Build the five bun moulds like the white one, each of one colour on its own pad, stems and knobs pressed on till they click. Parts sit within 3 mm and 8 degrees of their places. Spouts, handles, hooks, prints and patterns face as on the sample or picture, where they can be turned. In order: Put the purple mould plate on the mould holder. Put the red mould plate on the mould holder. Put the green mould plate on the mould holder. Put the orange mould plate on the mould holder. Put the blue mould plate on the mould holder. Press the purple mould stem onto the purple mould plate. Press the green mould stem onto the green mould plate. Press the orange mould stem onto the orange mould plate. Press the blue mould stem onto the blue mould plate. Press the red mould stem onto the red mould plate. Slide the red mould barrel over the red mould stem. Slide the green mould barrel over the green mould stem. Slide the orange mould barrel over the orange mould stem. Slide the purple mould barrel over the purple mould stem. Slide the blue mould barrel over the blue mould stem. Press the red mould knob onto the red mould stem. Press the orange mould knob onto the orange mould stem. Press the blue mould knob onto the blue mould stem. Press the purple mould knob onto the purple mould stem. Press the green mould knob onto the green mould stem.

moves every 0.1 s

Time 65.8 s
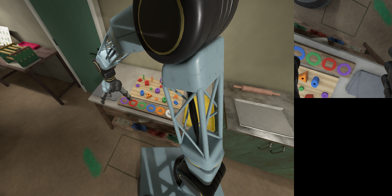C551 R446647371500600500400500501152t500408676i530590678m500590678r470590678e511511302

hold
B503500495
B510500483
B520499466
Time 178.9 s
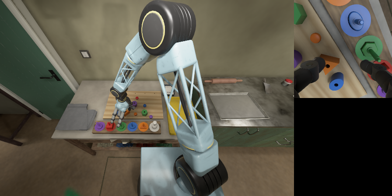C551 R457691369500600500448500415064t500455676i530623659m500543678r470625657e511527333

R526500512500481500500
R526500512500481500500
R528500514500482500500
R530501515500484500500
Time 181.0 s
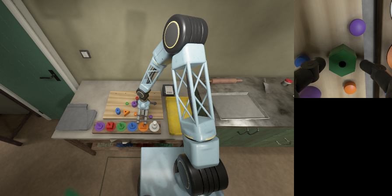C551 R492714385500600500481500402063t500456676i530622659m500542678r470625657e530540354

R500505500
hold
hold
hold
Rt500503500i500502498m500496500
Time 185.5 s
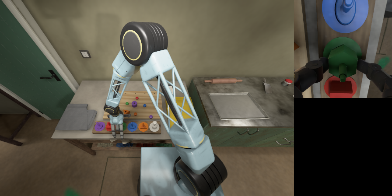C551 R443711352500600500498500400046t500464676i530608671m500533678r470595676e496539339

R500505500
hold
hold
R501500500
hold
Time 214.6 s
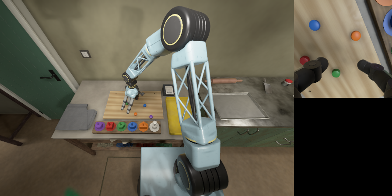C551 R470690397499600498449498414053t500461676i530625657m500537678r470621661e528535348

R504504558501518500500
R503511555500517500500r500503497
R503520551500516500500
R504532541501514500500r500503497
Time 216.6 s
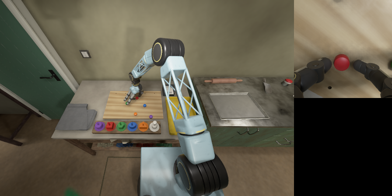C551 R473718431497600498419497441039t500467675i530624657m500529677r470620661e522564369

R500500500
hold
Rt500502500m500499500r500502498
R500500500500499500500t500506500m500495500
Rt500509500m500492500
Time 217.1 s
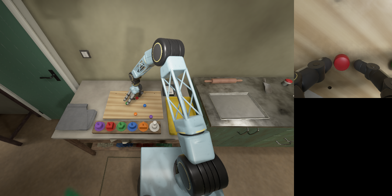C551 R473718431497600498419497441037t500468676i530625657m500529678r470622660e522564369

Rm500489500
Rt500506500m500495500
Rt500502499m500499499
R500500500500501500500t500510496i500497503m500488495r500501499
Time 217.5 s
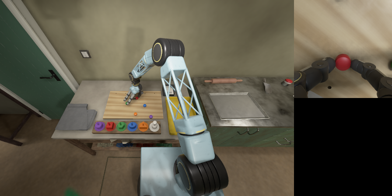C551 R473718431497600498420497441026t500474676i530625657m500524678r470621660e522564369

Rt500517493i500493506m500475489r500498502
Rt500522491i500493506m500467485r500494505
R501498500i500492506r500492506
R501491499i500492506r500492506
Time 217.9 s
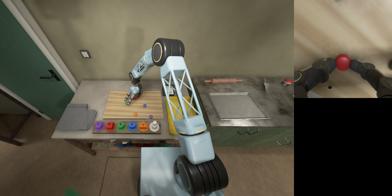C551 R473717431497600498419497441022t500476675i530616664m500522677r470614666e522564369

R500481499i500492506m500469486r500494505
R498468497500502500500i500492505r500493504
R496458494500503500500i500492505r500496503
R492453488500504500500i500492505
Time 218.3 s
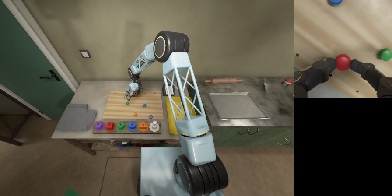C551 R472703429497600499417497444022t500476675i530606671m500522677r470605672e523555364

R488453482500505500500i500492504
R483458474500507500500
R480464468499508500500
R476473462499509500500i500495502
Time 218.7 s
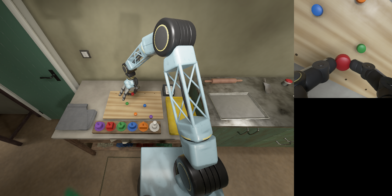C551 R464686418496600499412496453022t500476675i530599674m500522677r470607671e522542353

R474481459499509500500
R472488457500510499500
R472493456500510499500
R471497455499510500500
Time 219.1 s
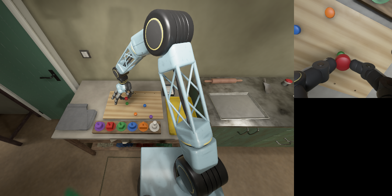C551 R454682402497600500407497464022t500476675i530595676m500522677r470607671e514533342

R471499455499510500500
R471500455499510500500
R471500454499509500500e476491475
R471500455500509500500e476492474
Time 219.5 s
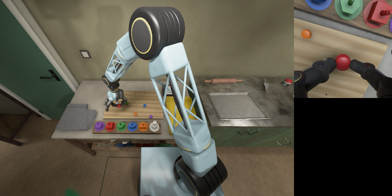C551 R441682383497600499402497478022t500476675i530595676m500522677r470607671e505529332

R471500455500510500500
R471500455500510500500
R472501456500510500500
R473503458500509500500
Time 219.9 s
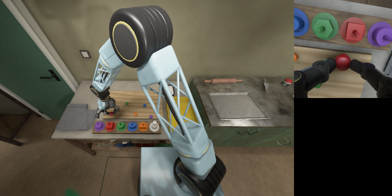C551 R427683362497600500400497495022t500476675i530595676m500522677r470607671e495527322

R476506462499508500500
R484509475499505501500
R492510487500503501500
R498507496
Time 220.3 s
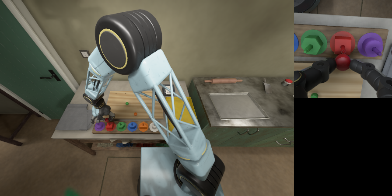C551 R421686352496600500400496502022t500476675i530595676m500522677r470608671e488528317

R499503498
hold
hold
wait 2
R500505501
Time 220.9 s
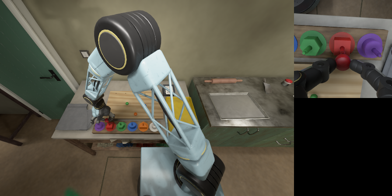C551 R421687352496600500400496502022t500476675i530595676m500522677r470608671e488528317

R500512502500500499500
R499517502
R499517502
R500514501
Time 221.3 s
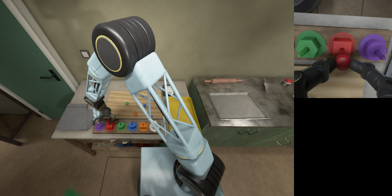C551 R420692353497600500400497502022t500476675i530595676m500522677r470608671e485532319

R501511500
R501509499
R501507499
R500504500
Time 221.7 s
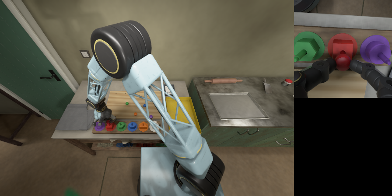C551 R420697353497600500400497502022t500476675i530595676m500522677r470608671e483534321

hold
hold
R500505500
R500507500
R501509500
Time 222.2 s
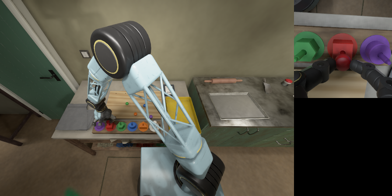C551 R420697353497600500400497502022t500476675i530595676m500522677r470608671e482535321

R501511500
R501511500
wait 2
R500511499
R500512499
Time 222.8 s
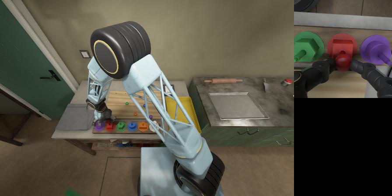C551 R420697353497600501400497502022t500476675i530595676m500522676r470608671e482535321

R501513500
R501513500
hold
hold
R500505500t500510497m500483495
